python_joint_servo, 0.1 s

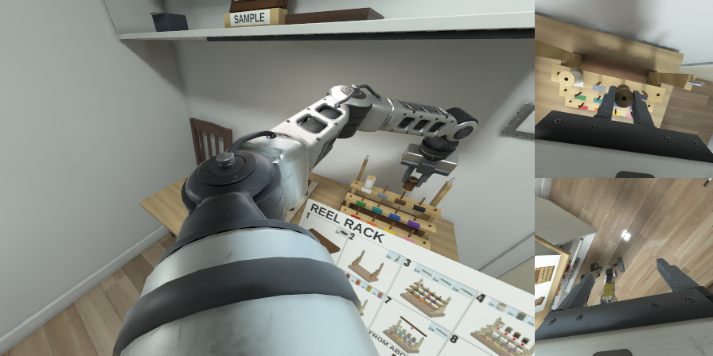R joints 101 71 -94 114 -84 94 -137, 386 -314 264, 0 0 -100, 0 -100 0, 110. L joints 98 46 -111 54 91 -72 54, 593 452 208, 18 18 -97, 71 -71 0, 28. Torso joints 474. Base. Head 80 37. Camera 55 86 561, 14 79 -60, 98 -17 0
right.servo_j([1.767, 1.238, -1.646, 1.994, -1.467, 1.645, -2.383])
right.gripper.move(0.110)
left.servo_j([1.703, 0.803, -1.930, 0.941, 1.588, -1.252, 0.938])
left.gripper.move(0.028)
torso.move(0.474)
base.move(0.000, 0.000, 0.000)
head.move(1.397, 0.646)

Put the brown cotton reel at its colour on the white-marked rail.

left.servo_j([1.697, 0.798, -1.929, 0.931, 1.588, -1.249, 0.935])
left.gripper.move(0.000)
head.move(1.395, 0.646)
